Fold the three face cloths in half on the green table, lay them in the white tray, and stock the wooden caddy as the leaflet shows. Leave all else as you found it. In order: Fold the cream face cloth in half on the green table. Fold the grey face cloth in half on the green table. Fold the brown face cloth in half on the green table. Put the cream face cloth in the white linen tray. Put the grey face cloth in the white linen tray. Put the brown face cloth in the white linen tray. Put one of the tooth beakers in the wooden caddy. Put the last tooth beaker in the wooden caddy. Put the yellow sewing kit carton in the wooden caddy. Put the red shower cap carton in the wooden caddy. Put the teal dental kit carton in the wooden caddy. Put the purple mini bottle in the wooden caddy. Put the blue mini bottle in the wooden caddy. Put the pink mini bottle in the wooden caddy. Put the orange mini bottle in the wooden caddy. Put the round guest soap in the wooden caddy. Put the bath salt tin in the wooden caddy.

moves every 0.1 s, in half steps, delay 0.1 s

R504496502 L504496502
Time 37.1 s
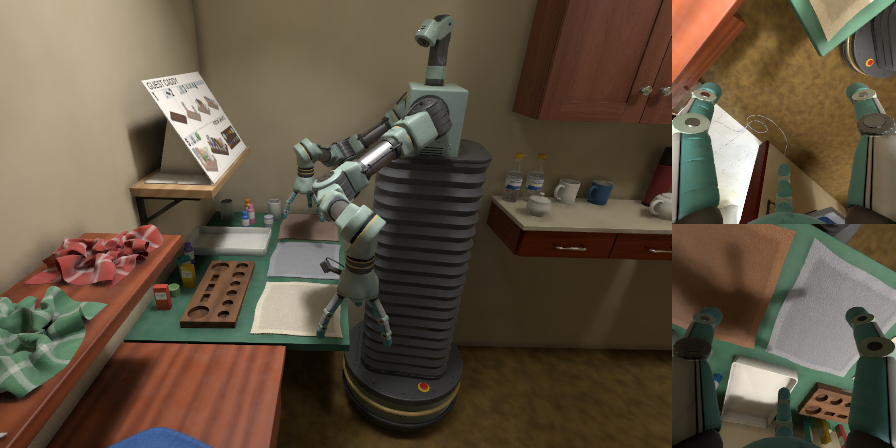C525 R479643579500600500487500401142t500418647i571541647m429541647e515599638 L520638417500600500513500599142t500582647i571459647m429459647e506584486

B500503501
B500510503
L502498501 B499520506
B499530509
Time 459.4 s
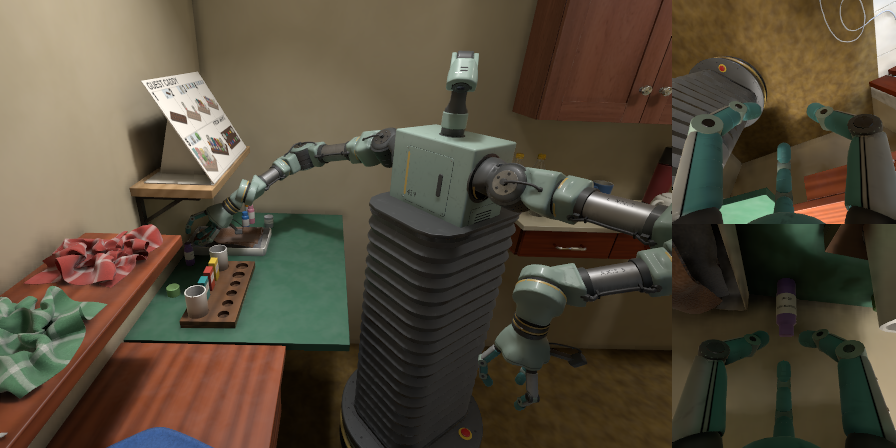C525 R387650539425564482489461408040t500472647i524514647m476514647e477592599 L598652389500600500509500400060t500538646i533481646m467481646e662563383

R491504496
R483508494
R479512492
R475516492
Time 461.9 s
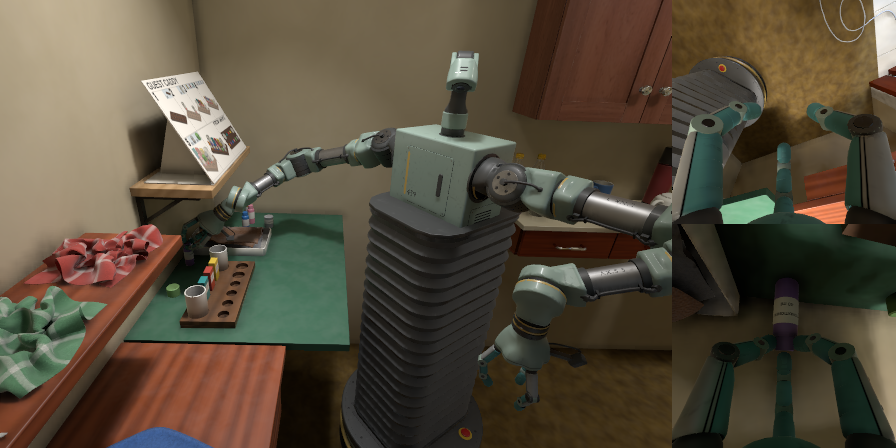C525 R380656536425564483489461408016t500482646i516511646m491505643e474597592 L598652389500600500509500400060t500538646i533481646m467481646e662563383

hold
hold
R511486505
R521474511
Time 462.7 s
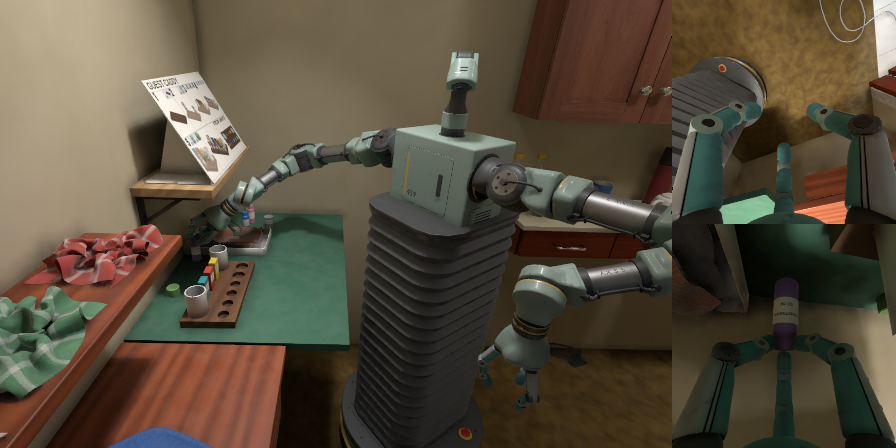C525 R389651540425564484488463408016t500482646i516511646m491505643e477592600 L598652389500600500509500400060t500538646i533481646m467481646e662563383

R591478515504500502500
R592478508
R591476506
R592476504
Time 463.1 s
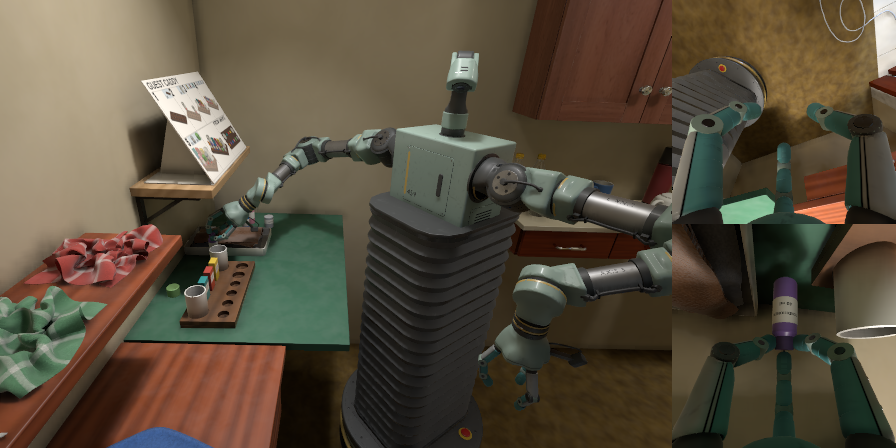C525 R402648541424564485488465407016t500482647i516510646m491505643e481589606 L598652389500600500509500400060t500538646i533481646m467481646e662563383

R591478497
R592482490500502500500
R592486481500504500500
R589488478
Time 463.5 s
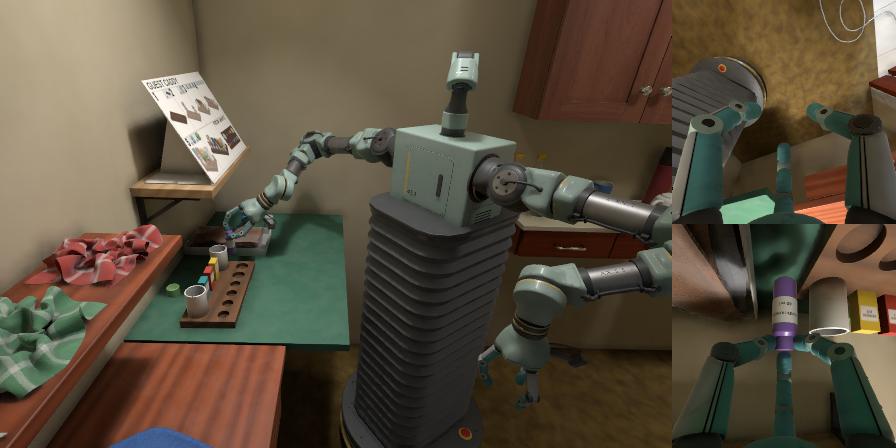C525 R418645540424564486488465407016t500482647i516510646m491505643e485584611 L598652389500600500509500400060t500538646i533481646m467481646e662564383

R576490464500506500500
R561492450
R539496432500506500500e466558443
R523498418500506500500
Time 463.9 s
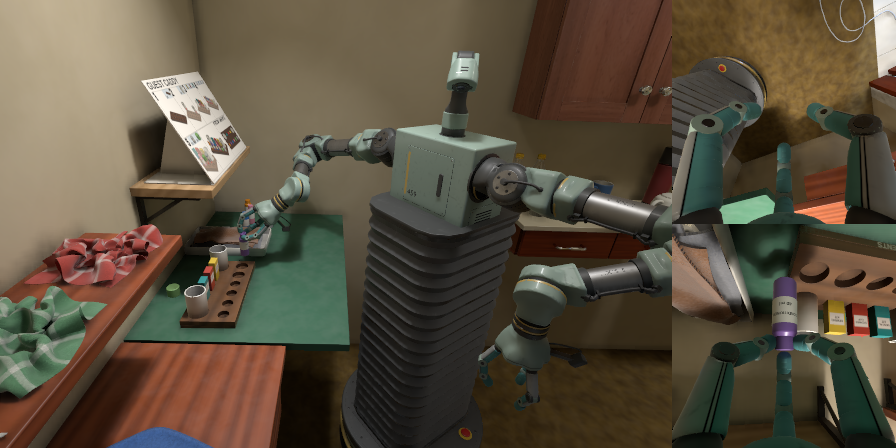C525 R430644534424564488485465408016t500482647i516510646m491505643e484588610 L598652389500600500509500400060t500538646i533481646m467481646e662564383

R512500410500506500500
R509500406500506500500
R509498406500506500500
R509498406500506500500
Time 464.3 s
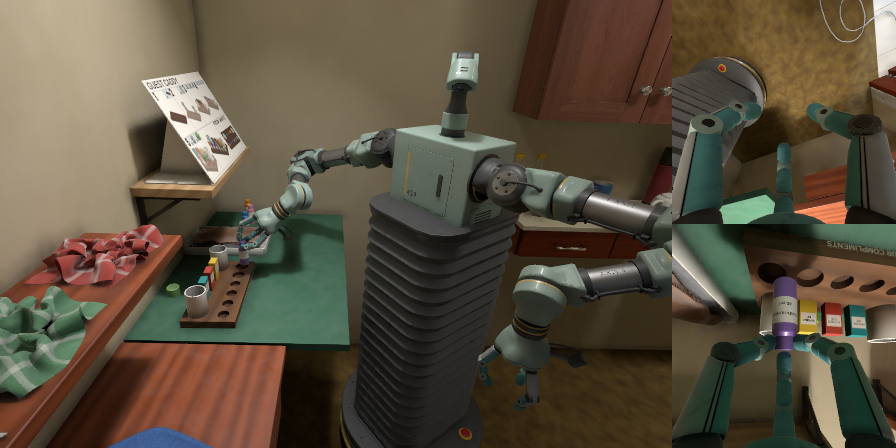C525 R433644517423564491481465408016t500482647i516510646m491505643e476602592 L598652389500600500509500400060t500538646i533481646m467481646e662564383

R508498408500506500500
R508500408500506500500
R506502409500506500500
R502502407500506500500e488536391
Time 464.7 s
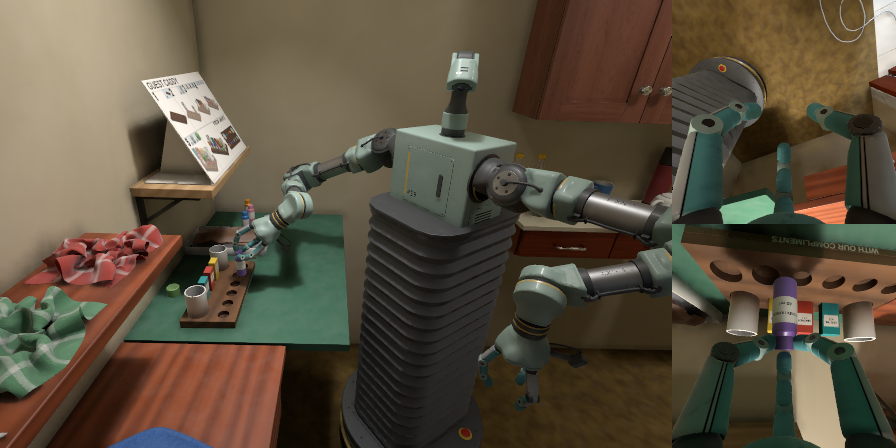C525 R434644503423564494478465409016t500482647i516510646m491505643e473610579 L598652389500600500509500400060t500538646i533481646m467481646e662564383

R497504409500506500500e491528393
R494506410499506502500e493522394
R491508411499506502500
R489508414499506502500
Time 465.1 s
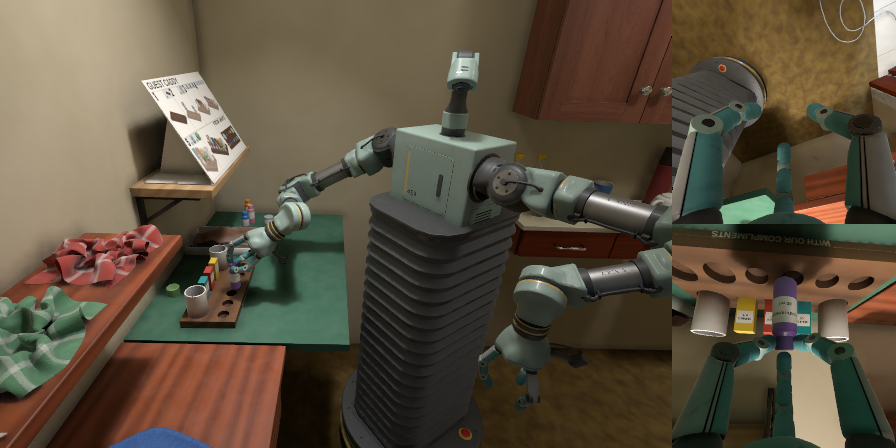C525 R433646485423564497475465410016t500482647i516510646m491505643e471617556 L598652389500600500509500400060t500538646i533481646m467481646e662563383

R488510427
R488512447
R492508471
R496504489498500499500
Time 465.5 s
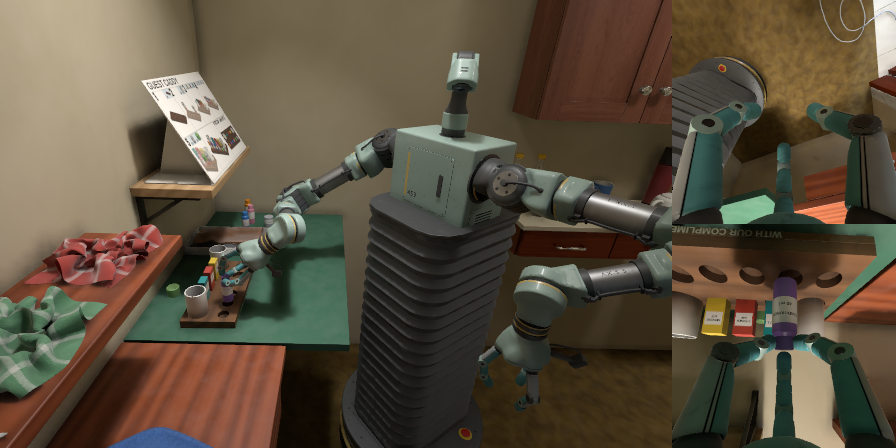C525 R430648474423563499473465410016t500482647i516510646m491505643e472618545 L598652389500600500509500400060t500538646i533481646m467481646e662563383

R500498500
hold
hold
Ri496492497
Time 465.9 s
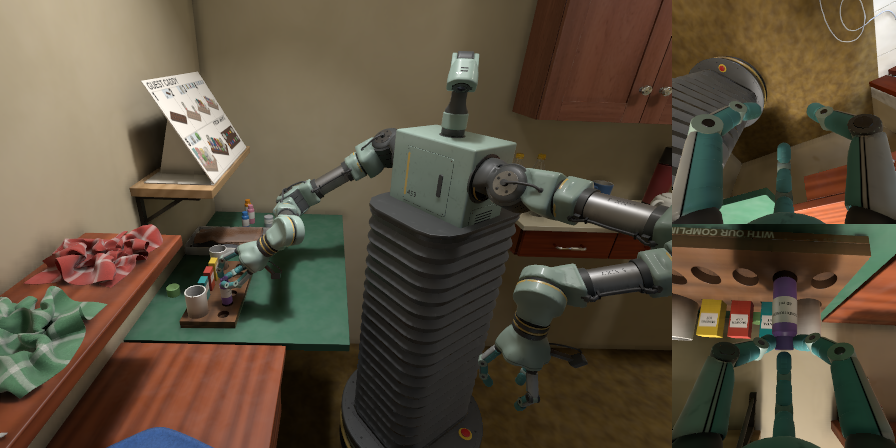C525 R430648474423564498473465411016t500482647i516510646m491505643e472618545 L598652389500600500509500400060t500538646i533481646m467481646e662563383

hold
R500498504
hold
hold
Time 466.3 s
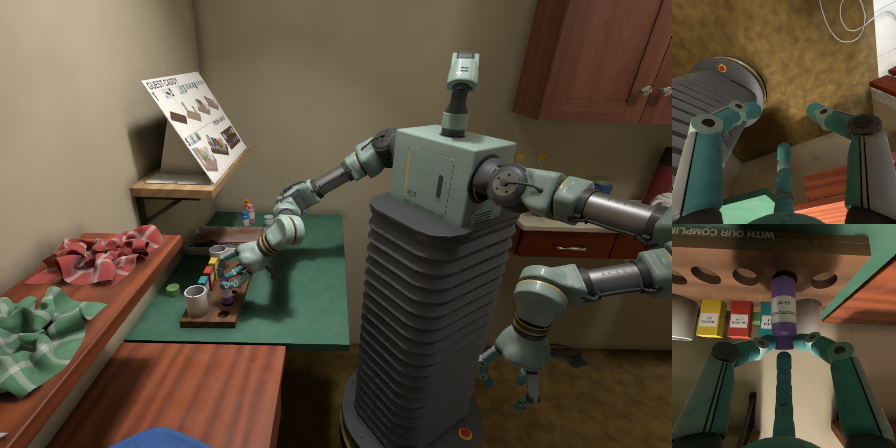C525 R430648474423564498473465411016t500482647i517509646m491505643e472618545 L598652389500600500509500400060t500538646i533481646m467481646e662563383

hold
R502500505495500502500
R504502509489500504500
R504504509489500504500
hold
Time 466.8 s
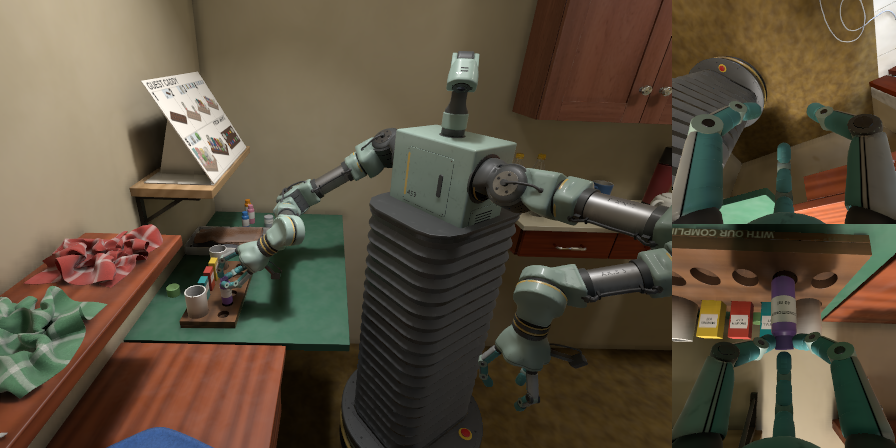C525 R430649474422563496473461412016t500482647i517509646m491505643e472619547 L598652389500600500509500400060t500538646i533481646m467481646e662563383

hold
hold
hold
R500496500
hold
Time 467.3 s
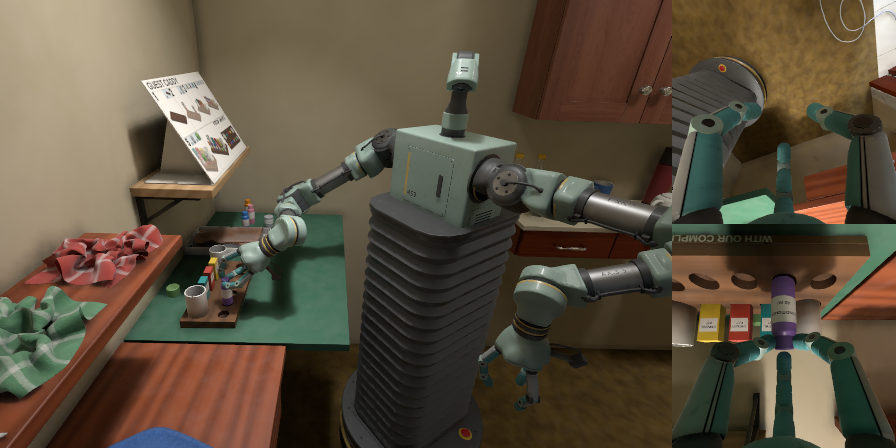C525 R431649475422562495473460412016t500482647i517509647m491505643e472619548 L598652389500600500509500400060t500538646i533481646m467481646e662563383

R500496500
hold
R502500501i494493497
R501502503
R501506503
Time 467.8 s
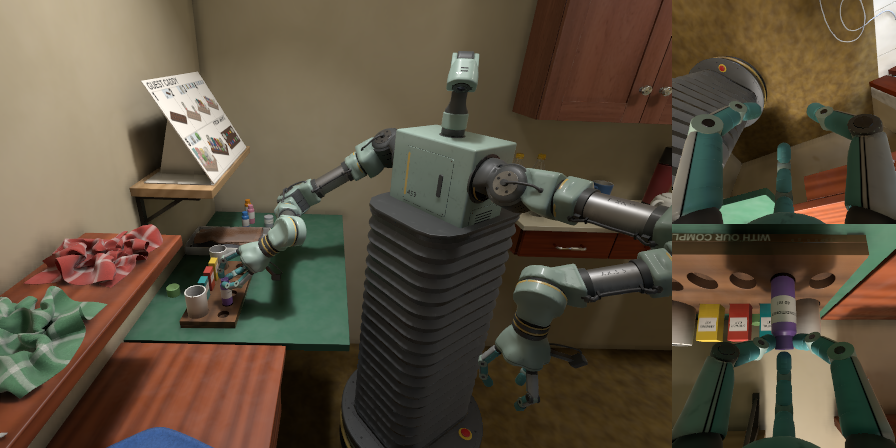C525 R431649474422562495473460412016t500482647i517509647m491505643e472619547 L598652389500600500509500400060t500538646i533481646m467481646e662563383

R501506503
R501506503
R501504503
R501506503
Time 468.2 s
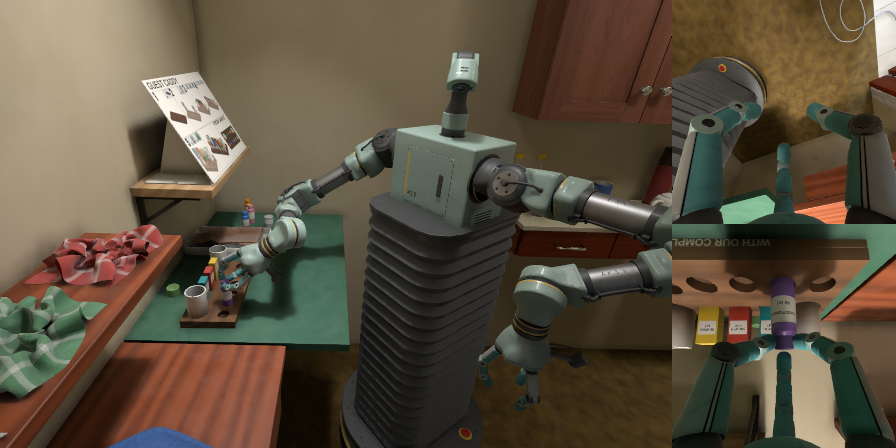C525 R430651474422562495473460412016t500482647i517509647m491505643e472619547 L598652389500600500509500400060t500538646i533481646m467481646e662563383

R501506503
R501506503
R501504503
R501504503
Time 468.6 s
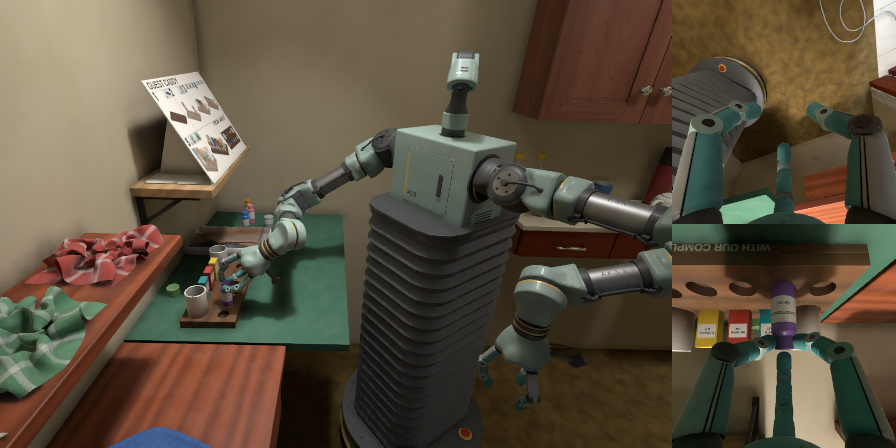C525 R430652474422562495473460412016t500482647i517509647m491505643e472619547 L598652389500600500509500400060t500538646i533481646m467481646e662563383

R501506503
R501506503
R501506503
R503508504
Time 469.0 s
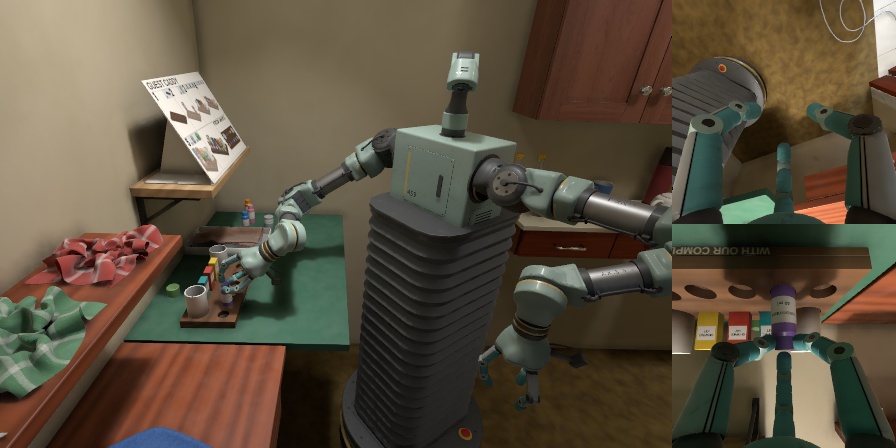C525 R430653474422562495474460412016t500482647i517510647m491505643e473620547 L598652389500600500509500400060t500538646i533481646m467481646e662563383

R501496503
hold
hold
hold
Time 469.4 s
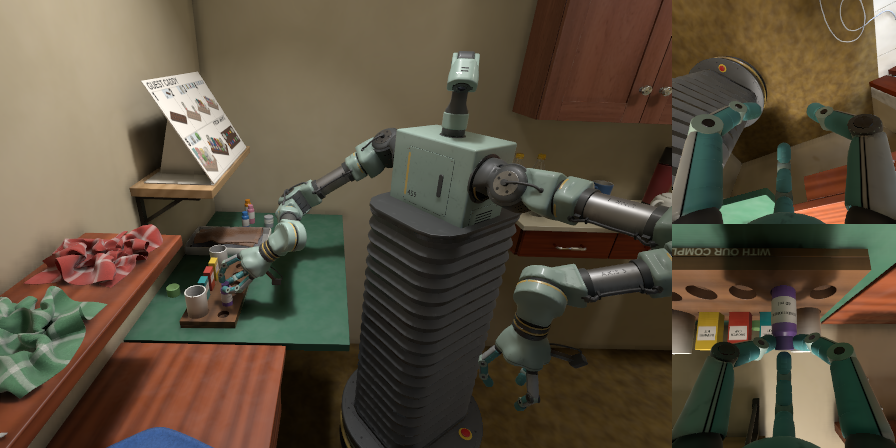C525 R430653474422562495474460412016t500482646i516510647m491505643e473620547 L598652389500600500509500400060t500538646i533481646m467481646e662564383

hold
hold
Rt500503499i496496498
R501498503t500501500i499499500
Rt500499500i501501500m499501500
